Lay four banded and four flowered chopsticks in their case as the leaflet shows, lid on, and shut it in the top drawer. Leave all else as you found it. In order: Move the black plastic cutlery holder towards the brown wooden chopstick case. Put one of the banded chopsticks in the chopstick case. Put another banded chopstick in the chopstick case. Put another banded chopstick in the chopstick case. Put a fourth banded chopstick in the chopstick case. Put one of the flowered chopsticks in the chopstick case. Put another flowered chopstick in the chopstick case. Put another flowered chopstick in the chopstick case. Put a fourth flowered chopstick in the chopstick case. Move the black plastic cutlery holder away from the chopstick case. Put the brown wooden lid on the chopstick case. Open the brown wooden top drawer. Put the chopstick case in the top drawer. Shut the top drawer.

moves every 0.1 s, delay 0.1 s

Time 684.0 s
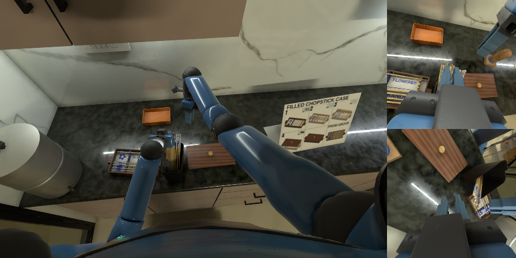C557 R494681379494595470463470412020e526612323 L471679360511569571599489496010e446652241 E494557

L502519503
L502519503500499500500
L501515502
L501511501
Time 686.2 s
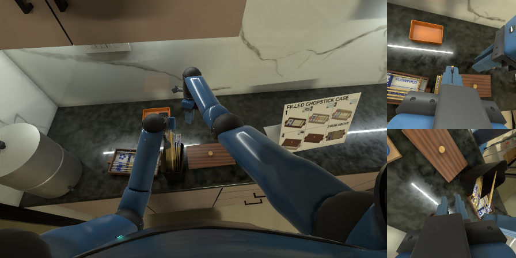C557 R494681379494595470463470412020e526612323 L473671371510584553599488501005e451650263 E494557

L485463508482490500500
L474455508495486498500
L465449507506483496500
L458450506510480495500
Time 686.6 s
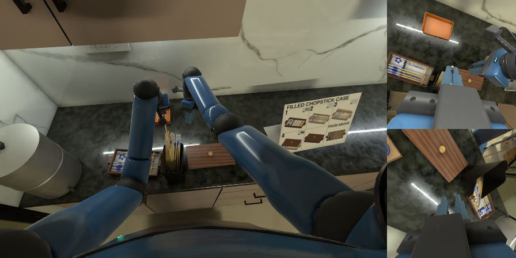C557 R494681379494595470463470412020e526612323 L464653375505592538597486520005e452641284 E494557

L452456505509477495500
L445471503506474494500
L441491499502472493500
L444514493496472493500
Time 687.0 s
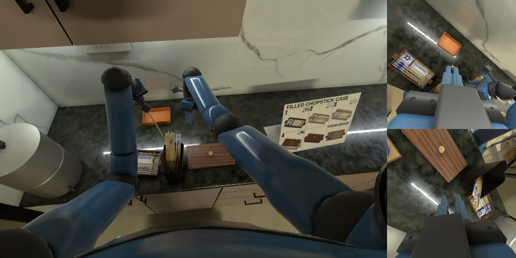C557 R494681379494595470463470412020e526612324 L442637377497587549581474552005e446639289 E494557

L449534488490475493500
L457546484487478493500
L465552482485481493500
L470555483485483493500
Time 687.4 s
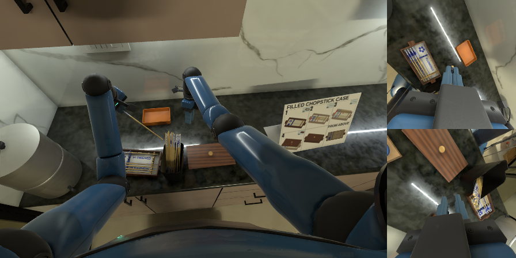C557 R494681379494595470463470412020e526612323 L420653371492594532553477582005e438640286 E494557

L473557484486485494500
L477558484488486496500
L479559485491487497500
L481559486494488498500
